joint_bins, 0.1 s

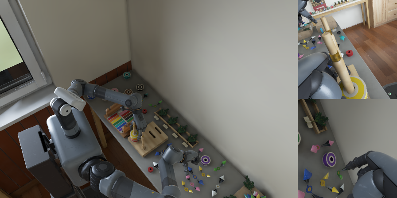R joints 74 78 -106 124 19 -60 67, 557 -262 148, 15 -48 -87, 95 32 -2, 71, tips 16 -13 122, 29 105 124, 6 44 76, -13 40 70. L joints 20 57 -39 121 91 -69 -26, 386 106 96, -35 -6 -93, -18 98 1, 48, tips 17 -2 124, 28 -90 125, 6 -44 75, -13 -40 67. Torso joints 694. Camera 68 -662 1479, 30 55 -78, 88 -48 -1

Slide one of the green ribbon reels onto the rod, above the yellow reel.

128 126 129 127 130 126 131 173 128 131 129 128 120 129 128 128 128 128 128 128 129 129 130 130 130 127 130 129 128 128 128 128 128 128 128 128 128 128 128 128 128
